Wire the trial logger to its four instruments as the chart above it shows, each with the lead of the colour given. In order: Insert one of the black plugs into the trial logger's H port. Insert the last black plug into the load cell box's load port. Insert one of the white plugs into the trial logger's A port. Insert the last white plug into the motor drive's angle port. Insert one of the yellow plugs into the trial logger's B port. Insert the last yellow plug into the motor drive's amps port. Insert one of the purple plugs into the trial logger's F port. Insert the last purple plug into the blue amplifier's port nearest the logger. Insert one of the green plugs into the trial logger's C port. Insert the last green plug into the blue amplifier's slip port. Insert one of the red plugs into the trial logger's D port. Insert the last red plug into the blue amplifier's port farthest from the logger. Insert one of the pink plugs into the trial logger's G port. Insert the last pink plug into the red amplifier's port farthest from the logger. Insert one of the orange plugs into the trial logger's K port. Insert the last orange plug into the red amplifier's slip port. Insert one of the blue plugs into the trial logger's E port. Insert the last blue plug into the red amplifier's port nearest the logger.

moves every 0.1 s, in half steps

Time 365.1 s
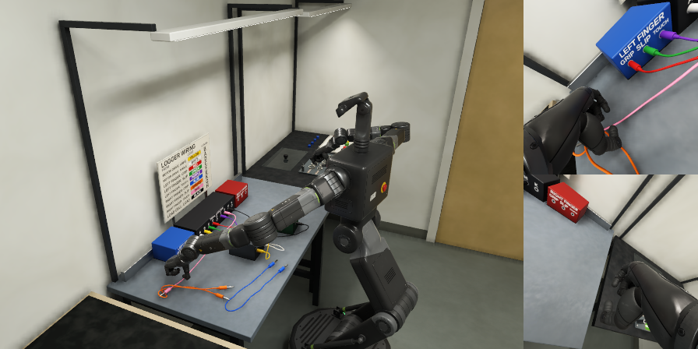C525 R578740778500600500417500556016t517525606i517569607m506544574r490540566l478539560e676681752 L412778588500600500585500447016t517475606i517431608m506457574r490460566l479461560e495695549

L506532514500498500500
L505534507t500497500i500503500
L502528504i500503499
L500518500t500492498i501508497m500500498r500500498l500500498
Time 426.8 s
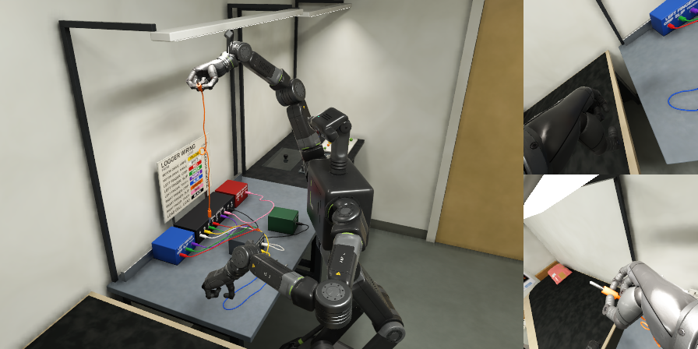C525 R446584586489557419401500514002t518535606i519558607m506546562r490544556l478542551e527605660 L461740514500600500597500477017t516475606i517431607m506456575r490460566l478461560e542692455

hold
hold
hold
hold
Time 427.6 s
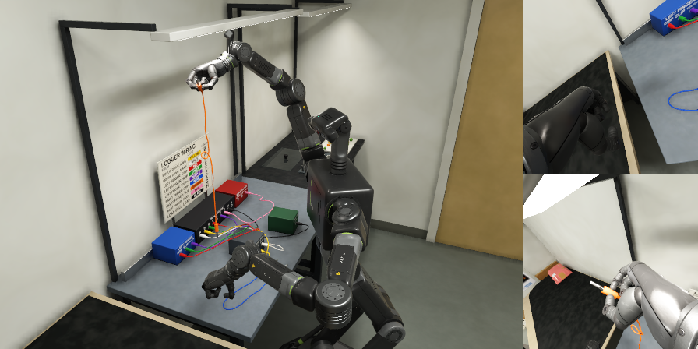C525 R446584586489557419401500514002t518535606i519558607m506546562r490544556l478542551e527605660 L461740514500600500597500477017t516475606i517431607m506456575r490460566l478461560e542692455

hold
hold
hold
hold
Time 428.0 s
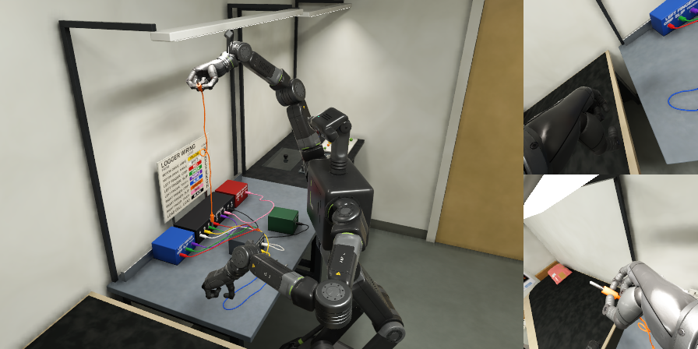C525 R446584586489557419401500514002t518535606i519558607m506546562r490544556l478542551e527605660 L461740514500600500597500477017t516475606i517431607m506456575r490460566l478461560e542692455

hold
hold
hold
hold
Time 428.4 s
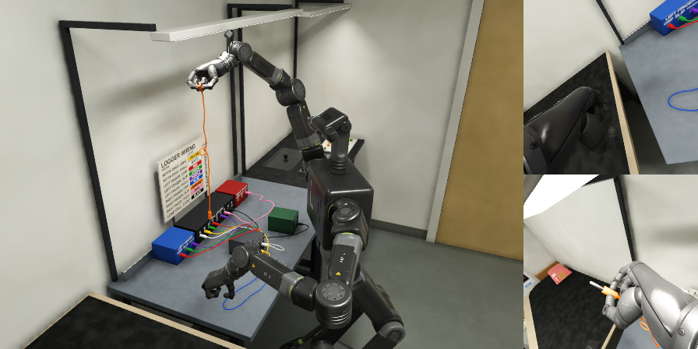C525 R446584586489557419401500514002t518535606i519558607m506546562r490544556l478542551e527605660 L461740514500600500597500477017t516475606i517431607m506456575r490460566l478461560e542692455

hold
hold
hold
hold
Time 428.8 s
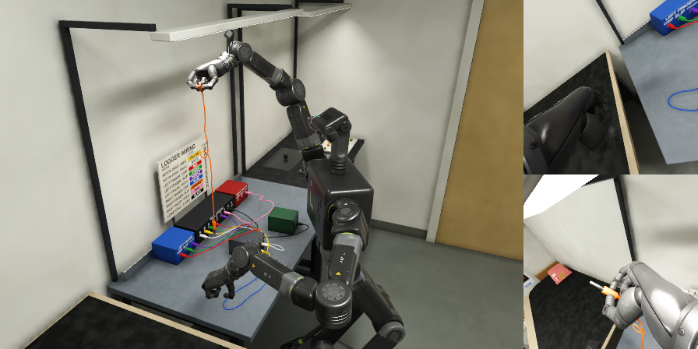C525 R446584586489557419401500514002t518535606i519558607m506546562r490544556l478542551e527605660 L461740514500600500597500477017t516475606i517431607m506456575r490460566l478461560e542692455

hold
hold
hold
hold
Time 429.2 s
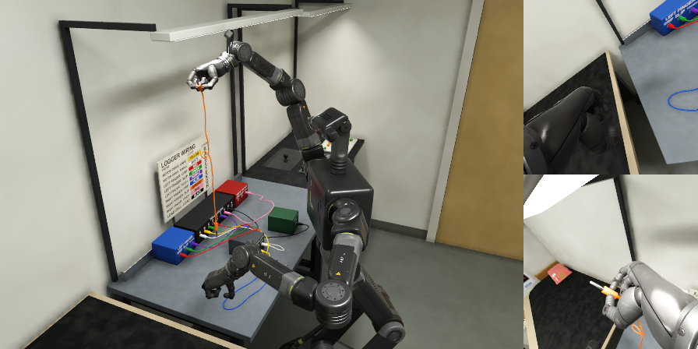C525 R446584586489557419401500514002t518535606i519558607m506546562r490544556l478542551e527605660 L461740514500600500597500477017t516475606i517431607m506456575r490460566l478461560e542692455

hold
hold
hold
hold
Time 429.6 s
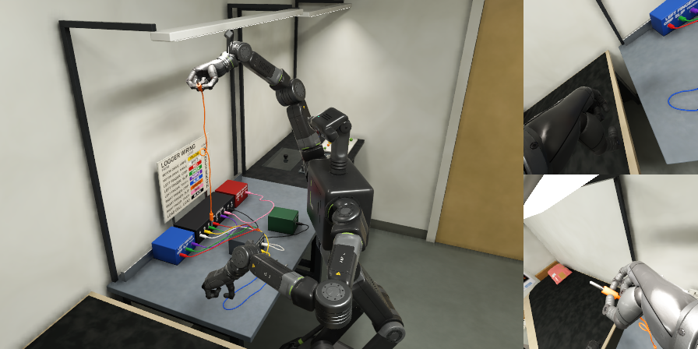C525 R446584586489557419401500514002t518535606i519558607m506546562r490544556l478542551e527605660 L461740514500600500597500477017t516475606i517431607m506456575r490460566l478461560e542692455

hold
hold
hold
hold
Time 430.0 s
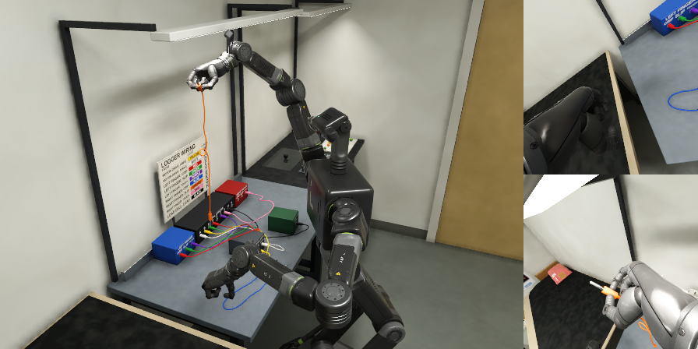C525 R446584586489557419401500514002t518535606i519558607m506546562r490544556l478542551e527605660 L461740514500600500597500477017t516475606i517431607m506456575r490460566l478461560e542692455

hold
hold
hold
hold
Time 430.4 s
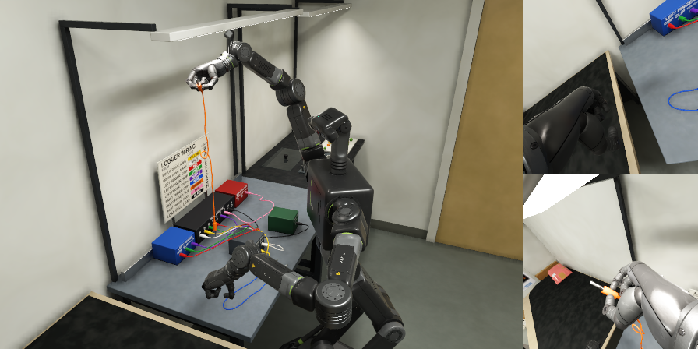C525 R446584586489557419401500514002t518535606i519558607m506546562r490544556l478542551e527605660 L461740514500600500597500477017t516475606i517431607m506456575r490460566l478461560e542692455

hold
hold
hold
B500498498
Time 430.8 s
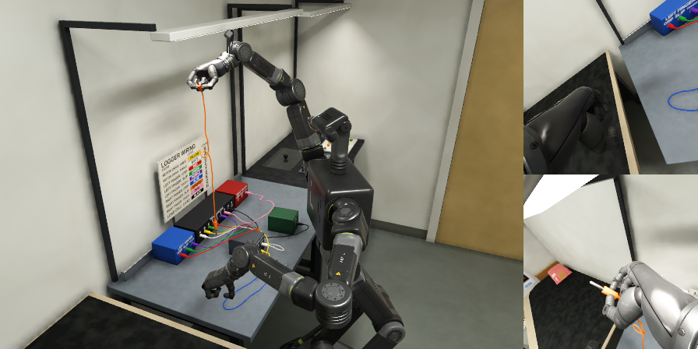C525 R446584586489557419401500514002t518535606i519558607m506546562r490544556l478542551e527605660 L461740514500600500597500477017t516475606i517431607m506456575r490460566l478461560e542692455

B498493491
B496488484
B496489486
hold
